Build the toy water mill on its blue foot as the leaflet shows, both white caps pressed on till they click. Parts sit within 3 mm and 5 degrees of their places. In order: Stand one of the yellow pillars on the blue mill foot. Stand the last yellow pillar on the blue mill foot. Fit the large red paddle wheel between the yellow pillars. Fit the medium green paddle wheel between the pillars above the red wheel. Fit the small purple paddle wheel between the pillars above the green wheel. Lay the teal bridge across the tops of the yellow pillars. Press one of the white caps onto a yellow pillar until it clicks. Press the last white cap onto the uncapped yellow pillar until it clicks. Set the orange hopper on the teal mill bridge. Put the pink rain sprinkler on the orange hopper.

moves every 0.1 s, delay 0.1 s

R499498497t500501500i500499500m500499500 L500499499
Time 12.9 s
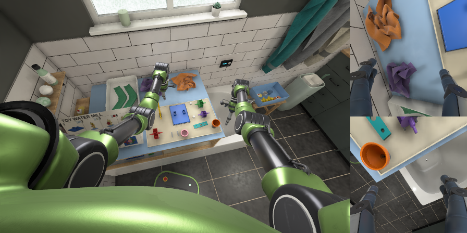C562 R598706368500600500521500598126t500425646i512574647m488574647e581620306 L487694416510588547482548414126t500575645i512426647m488426647e467631320

R499498499501499499500t500509500i500491500m500491500 L500494501
R499499500501497498500t500512500i500488500m500488500 L501487506499500500500
R498500504503495495500t500511500i500489500m500489500 L503474513
R496500508504492492500t500510499i500490499m500490499 L505461522497500501500
R494500511505489489500t500511500i500489500m500489500 L506449529496500501500
R491500514506486486500t500511500i500489500m500489500 L507440534496500501500
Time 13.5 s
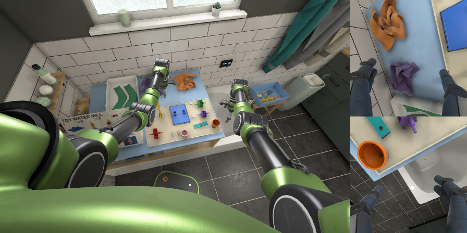C562 R598706369504600502517497599103t500439646i512559647m488559647e579621306 L488688419510588546482547414126t500575645i512426647m488426647e468627324

R489500514507485485500t500512500i500488500m500488500 L507437535496500501500
R487499514507484484500t500511500i500489500m500489500 L507438533496500501500
R484498513507484484500t500511500i500489500m500489500 L506447526
R482497512507484484500t500511500i500488500m500488500 L504460517
R479496511506484484500t500512500i500488500m500488500 L502474509499500500500
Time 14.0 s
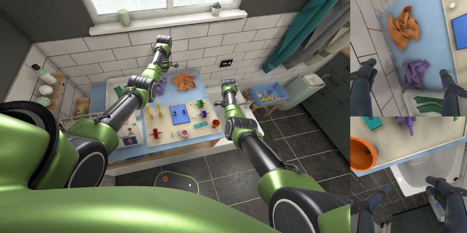C562 R594706376522597513495488599069t500456646i512542647m488542647e571626302 L491666433509591541481542411126t500575645i512426647m488426647e471602340

R476495510506484484500t500512500i500488500m500488500
R473495508506484484500t500505499i500496499m500496499 L500492500
R470494506505484484500t500516495i500487497m500487497
R467494503505483484500t500504499i500497499m500497499
R464494501504483484500t500514497i500489498m500489498
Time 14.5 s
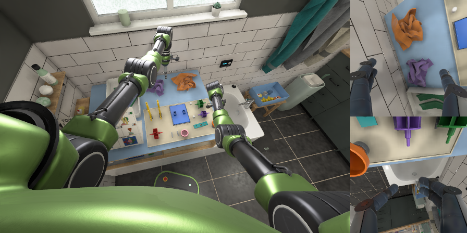C562 R586705380537589527471484594039t500472645i512528646m488528646e561632297 L492660437509591540481541411126t500575645i512426647m488426647e472590345

R461495498505482485500t500497502i500501501m500501501
R458495495505482487500t500495502i500502501m500502501
R458497491506481490500
R459500487507480495500
R463502483508480501500
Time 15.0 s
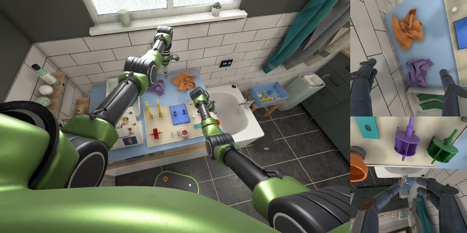C562 R571703381545579542446486583034t500474645i512525646m488525646e552639288 L492660437509591540481541411126t500575645i512426647m488426647e473589345

R467502480509481506500
R468497475509481509500 L500498495
R467490470508481510500
R467484467506482509500
R468480466504483507500
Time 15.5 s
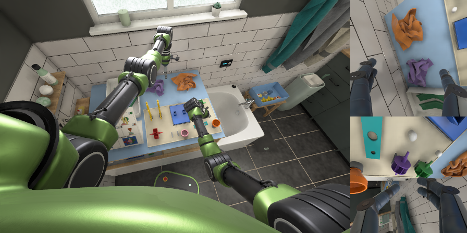C562 R556703373527575560428474564036t500473645i512525646m488525646e552649268 L492660437509591540481541411126t500575645i512426647m488426647e473589346

R473482471503487505500
R480486478502490503500
R487491486502494502500
hold
R497497496
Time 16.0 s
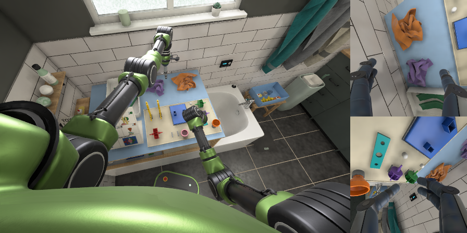C562 R546696364510574567420466550036t500473645i512525646m488525646e555654254 L492659437509591540481541411126t500575645i512426647m488426647e473589346

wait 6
R500499498
hold
hold
R501499498
hold
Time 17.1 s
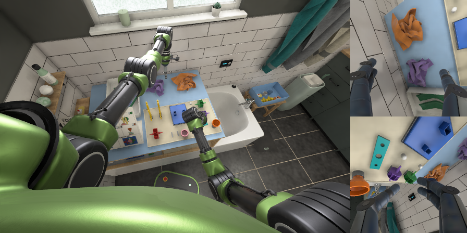C562 R545696363509573567420465549036t500473645i512525646m488525646e555654252 L492660437509591540481541411126t500575645i512426647m488426647e473589346

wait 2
B500500501
B500496508
B500489523
B501481540
B501475554
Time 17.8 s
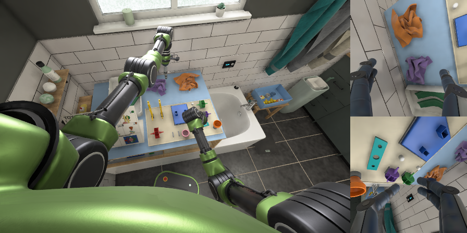C562 R546696362509573567420466549036t500473645i512525646m488525646e556654251 L492660437509591540481541411126t500575645i512426647m488426647e475589346

B502470564
B502467572
B503466575
B502467572
B502470565
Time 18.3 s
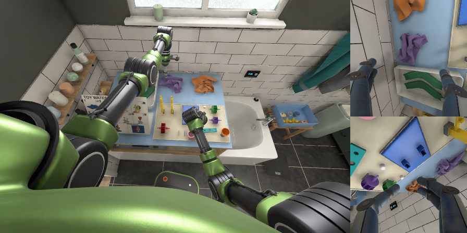C562 R545696363509573567420465549036t500473645i512525646m488525646e554654251 L492659437508591540481541411126t500575645i512426647m488426647e474589347

B502475555
B501482542
B500489526
hold
hold
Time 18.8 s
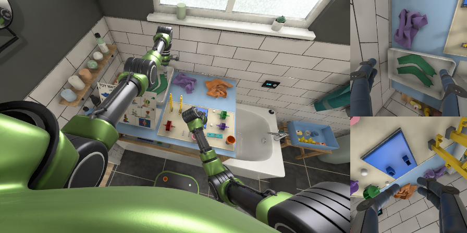C562 R545696363509573567420465549036t500473645i512525646m488525646e554654252 L492660437509591540481541411126t500575645i512426647m488426647e472589346

hold
R499500499
hold
hold
hold
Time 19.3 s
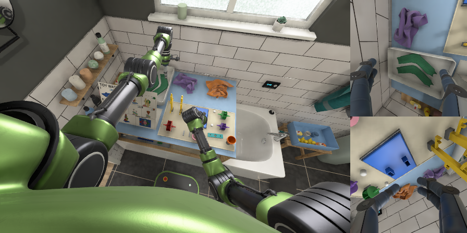C562 R545696362509573567420465549036t500473645i512525646m488525646e556654252 L492660437509591540481541411126t500575645i512426647m488426647e473589346

hold
hold
hold
R494497501500498499500
R487494503500496497500
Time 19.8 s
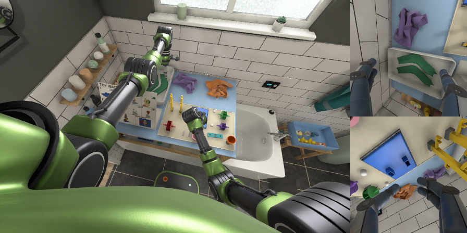C562 R545696362509573567420465549036t500473645i512525646m488525646e555654252 L492660437509591540481541411126t500575645i512426647m488426647e473589346

R475488507500493494500
R464484511501490492500
R453479515501487490500
R446478517501485488500
R444478520501483487500
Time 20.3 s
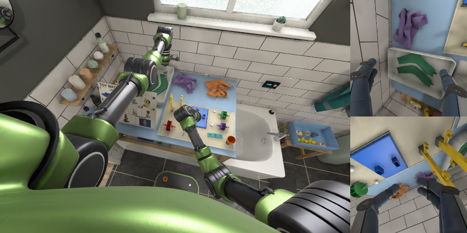C562 R533691366508572569412473539036t500473645i512525646m488525646e552653256 L492660437508591540481541411126t500575645i512426647m488426647e473589346

R446483522501483486500
R459495524500484487500
R473508525500486488500
R488515520500490491500
R496515514
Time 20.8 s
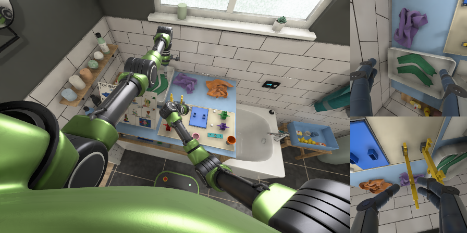C562 R517687375506571570403488521036t500473645i512525646m488525646e542648266 L492660437509591540481541411126t500575645i512426647m488426647e473589346

R500510507500497497500
R501505503
R501502501
hold
hold
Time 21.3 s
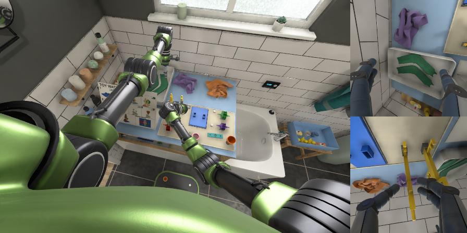C562 R515692379506571571401494515036t500473645i512525646m488525646e540647269 L492660437509591540481541411126t500575645i512426647m488426647e473589346

hold
R502508507t500505500i500496500m500496500
R504516515501500501500
R504521520t500505500
R504520520t500505500i500496500m500496500
R502514514t500505500i500496501m500496501
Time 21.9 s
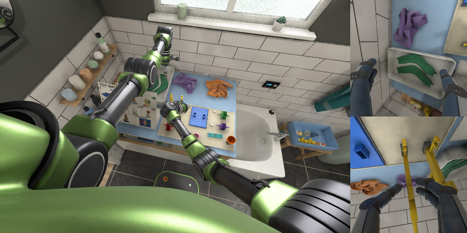C562 R516696384506570571401493515027t500478645i512522646m488522646e539645272 L492660437509591540481541411126t500575645i512426647m488426647e473589346

Rt500505500
R501502501t500505500i500496500m500496500
Rt500505500i500494500m500494500
Rt500505500i500494500m500494500
Rt500505500i500495500m500495500
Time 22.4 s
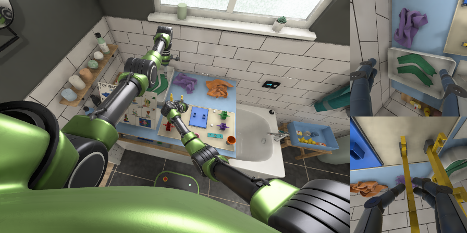C562 R516699386506570571401493515013t500485645i512516647m488516647e538643275 L492660437509591540481541411126t500575645i512426647m488426647e473590345

Rt500505500i500494500m500494500
R501498499t500501499i500498499m500498499
R501494499t500513493i500489495m500489495
R501488498t500525485i500480490m500480490
R502480498t500532479i500475486m500475486
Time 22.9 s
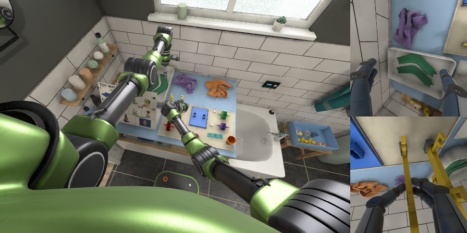C562 R516699386506570571401493515007t500488645i512512646m488512646e538643275 L492660437509591540481541411126t500575645i512426647m488426647e473589345

R505475497t500530481i500475487m500475487
R517475492
R531477486
R545481480t500529482
R552484477
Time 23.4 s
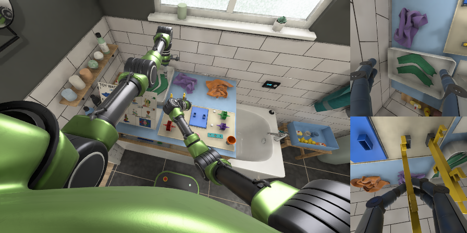C562 R520691385506570571401493515005t500489644i512512646m488512646e541646272 L492660437509591540481541411126t500575645i512426647m488426647e473589345

R553489476
R548494478
R537498483
R526501488
R515501493
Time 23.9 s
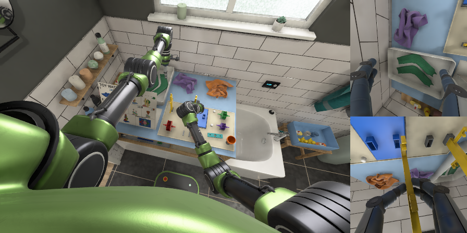C562 R539687377505570571401492515005t500489644i512512646m488512646e551652260 L492660437509591540481541411126t500575645i512426647m488426647e472589346

hold
R503500498
hold
hold
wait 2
R500501499499498500500
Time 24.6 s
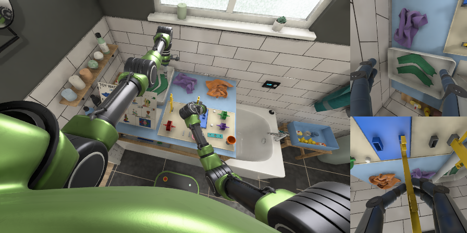C562 R543688376506570571401493515005t500489644i512512646m488512646e553653258 L492660437509591540481541411126t500575645i512426647m488426647e473589346

R501504499499497501500
R501506499499497502500
R502507499t500528483i500474486
R501507499
R501507498500499501500
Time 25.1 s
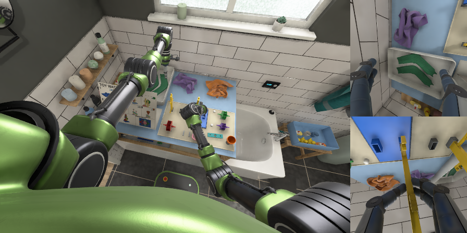C562 R543690376503571570401491512005t500489644i512512646m488512646e553653257 L492660437509591540481541411126t500575645i512426647m488426647e473589346

R500507498
R500507498
R500507499
R500507499
R500507499
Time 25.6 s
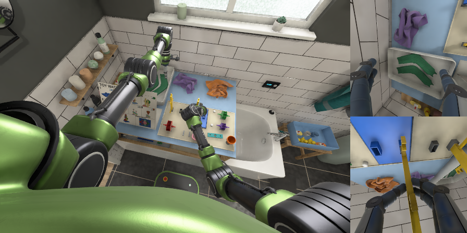C562 R543693376502571570401491512005t500489644i512512646m488512646e554653257 L492660437509591540481541411126t500575645i512426647m488426647e473589346

R500507499
R500507498
R500506498
hold
hold
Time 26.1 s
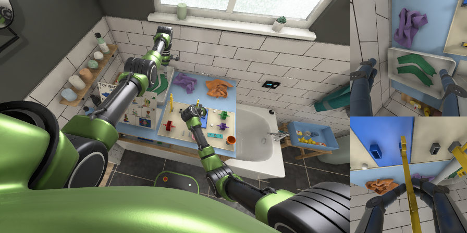C562 R543696376502571570401491512005t500489644i512512646m488512646e554653257 L492660437509591540481541411126t500575645i512426647m488426647e473589346

hold
Rt500522488i500480490m500480490
Rt500508497i500493498m500493498
R501498498t500499500i500501500m500501500
Rt500498500i500502500m500502500
Rt500497500i500503500m500503500
Rt500497500i500504500m500504500
R500495495t500487501i500512500m500512500
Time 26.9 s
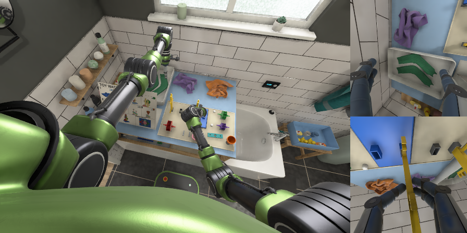C562 R543696375502571570401491512012t500486644i512515647m488515647e554653256 L492660437509591540481541411126t500575645i512426647m488426647e473589346

R500490490
R499485484m500508500
R499482481
R498480477
R495480475t500499500
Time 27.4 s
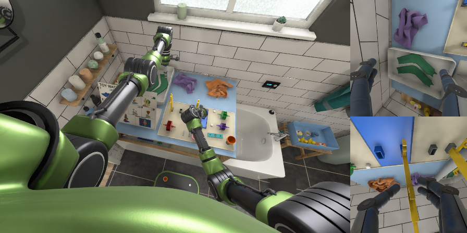C562 R543692371501571570401491512035t500473645i512526647m488526647e555654253 L492660437509591540481541411126t500575645i512426647m488426647e473589346

R482482473500501499500
R467485474500502499500
R450488486
R438490501
R431491515
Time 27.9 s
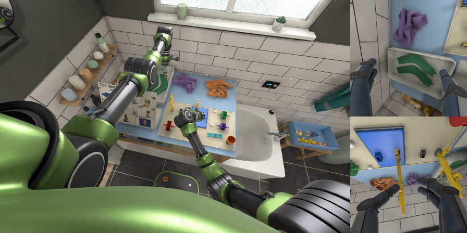C562 R532685363503571570401491513036t500473645i512526647m488526647e554655249 L492659437508591540481541411126t500575645i512426647m488426647e472589346

R429493524500500499500
R430496529
R434500532
R446509534500501499500
R459518534
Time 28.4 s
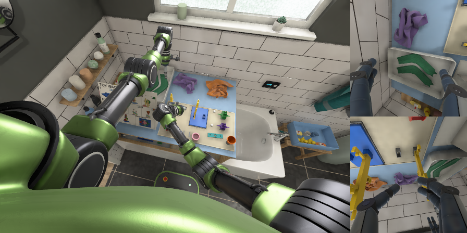C562 R505684373505571571401493514036t500473645i512526647m488526647e539648265 L492660437509591540481541411126t500575645i512426647m488426647e473589346

R477522528
R490520520500500500500
R498513511
R501507505
hold
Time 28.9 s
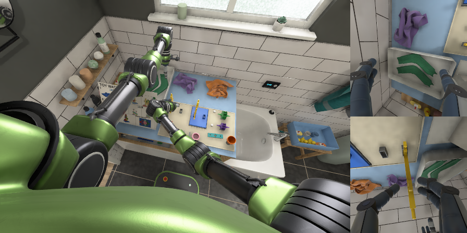C562 R497692382506571570401494515036t500473645i512526647m488526647e529639277 L492660437509591540481541411126t500575645i512426647m488426647e473589345

hold
hold
hold
R502507507t500505500i500495500m500495500
R503515515501501500500
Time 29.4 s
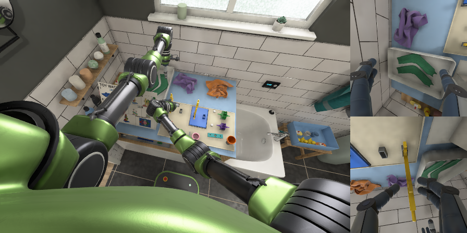C562 R497692383506571570401494515036t500473645i512526647m488526647e529638278 L492660437509591540481541411126t500575645i512426647m488426647e473590346

R504520521t500505500i500495500m500495500
R503520520t500505500i500495500m500495500
R502513513t500505500i500495500m500495500
R501507506t500505500i500495500m500495500
Rt500505500i500494500m500495500
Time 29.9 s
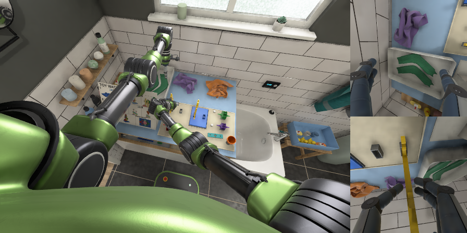C562 R498699390507570571401494516020t500481645i512518647m488518647e525631285 L492660437509591540481541411126t500575645i512426647m488426647e473589345

Rt500505500i500494500m500495500
Rt500505500i500494500m500495500
R502497498t500505500i500494500m500495500
R502492498t500500499i500499500m500494500
R502485498t500512495i500490496m500491496
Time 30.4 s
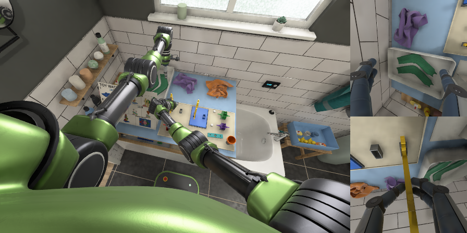C562 R498699391507570571401494516009t500486646i512512648m488513647e524630287 L492660437509591540481541411126t500575645i512426647m488426647e473590346

R503477499t500524486i500481490m500482490
R508472500t500533479i500474485m500476486
R523470502501500501500t500531480
R540469506t500530482
R554469508502499501500t500529482
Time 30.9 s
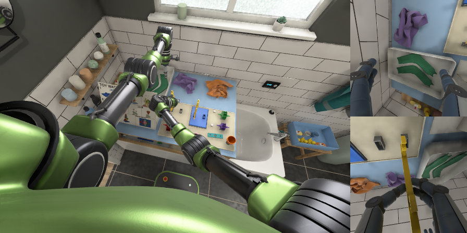C562 R501690391506570571401493515005t500489644i512511646m488511646e528634284 L492660437509591540481541411126t500575645i512426647m488426647e473590345

R561468510
R564468510502499501500
R565468510502499501500
R566470509
R568472506502499501500
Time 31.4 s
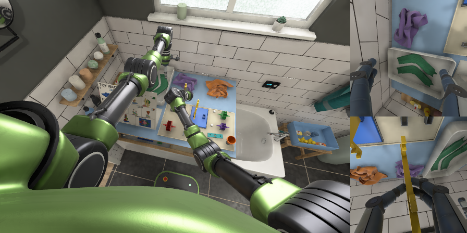C562 R522680395504569572401491514005t500489644i512511646m488511646e540642279 L492660437509591540481541411126t500575645i512426647m488426647e473589345

R569477500
R569484492
R566495479
R561505468500500500500
R548518456499500500500
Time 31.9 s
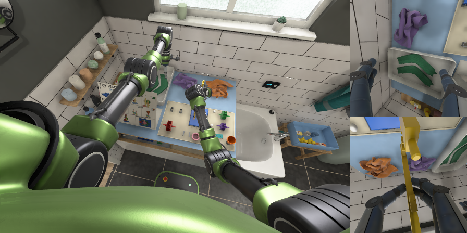C562 R551672394503568573401490513005t500489644i512511646m488511646e551647274 L492660437509591540481541411126t500575645i512426647m488426647e473590345

R533528450498501499500
R517534449498501498500
R506534454498502498500
R499529464499502498500
R497521475
